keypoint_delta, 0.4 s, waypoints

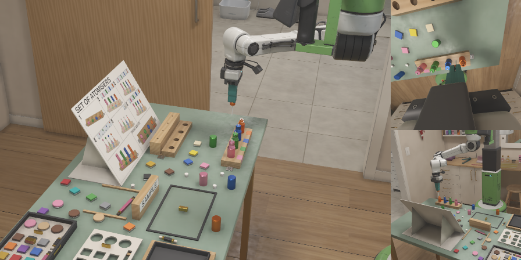R 148 831 1712, -1 100 0, 26 0 97, 2. Base. Camera 1804, 1 49 87, 100 -2 0

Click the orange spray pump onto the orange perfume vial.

R535510512502500504500500496 B500500500
